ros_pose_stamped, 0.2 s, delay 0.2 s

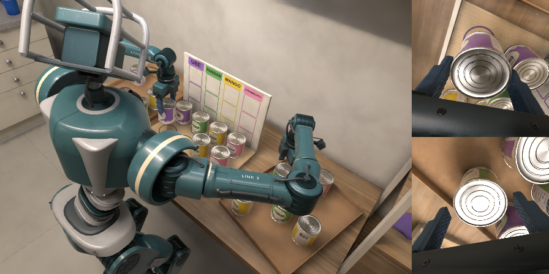R 497 -358 98, -1 -1 -100, -67 -74 1, 87. L 389 149 157, 0 0 -100, 98 18 0, 73. Base. Camera -258 -561 914, 57 44 -70, 66 -75 7
right_pose: {position: {x: 0.4972, y: -0.3576, z: 0.0977}, orientation: {x: 0.933, y: -0.359, z: -0.003, w: 0.004}}
right_gripper: {position: 0.0873}
left_pose: {position: {x: 0.3890, y: 0.1494, z: 0.1569}, orientation: {x: -0.640, y: -0.768, z: 0.001, w: 0.002}}
left_gripper: {position: 0.0731}
base: {forward: 0.0000, left: 0.0000, turn_left: 0.000}

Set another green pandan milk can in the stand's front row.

right_pose: {position: {x: 0.4972, y: -0.3577, z: 0.0773}, orientation: {x: 0.932, y: -0.363, z: -0.001, w: 0.001}}
right_gripper: {position: 0.0473}
left_pose: {position: {x: 0.3879, y: 0.1500, z: 0.0952}, orientation: {x: -0.640, y: -0.768, z: 0.001, w: 0.002}}
left_gripper: {position: 0.0637}
base: {forward: -0.0002, left: -0.0002, turn_left: 0.000}
